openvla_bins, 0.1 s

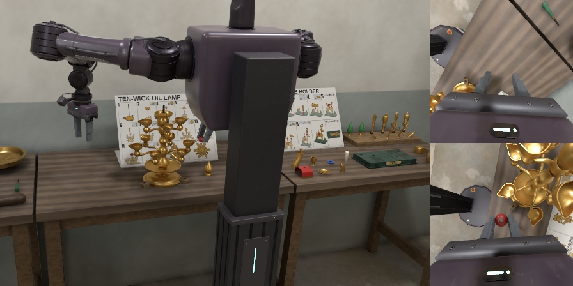R -43 -20 1635, -34 93 14, -58 -33 75, 29. L -468 -26 1596, -6 94 35, -81 -25 54, 48. Base. Camera 1536, 6 -93 -35

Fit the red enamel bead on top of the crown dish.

117 109 127 128 128 128 48 128 128 128 128 128 128 111 128 128 128
